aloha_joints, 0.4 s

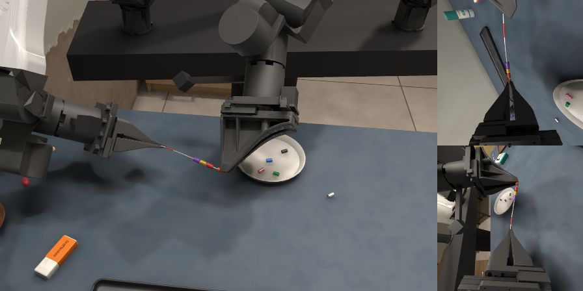R joints -14 49 88 78 37 103, 443 -228 71, -15 86 -49, 64 -29 -71, 0. L joints 49 43 86 5 121 102, 498 -127 84, 79 -13 -60, -53 33 -78, 5. Camera 913 -154 525, -72 3 -70, 3 100 1
[0.853, 0.753, 1.498, 0.084, 2.104, 1.782, 0.07, -0.242, 0.858, 1.539, 1.367, 0.651, 1.792, 0.00]

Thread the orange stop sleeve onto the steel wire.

[0.853, 0.754, 1.498, 0.085, 2.105, 1.782, 0.00, -0.242, 0.858, 1.539, 1.367, 0.651, 1.792, 0.00]
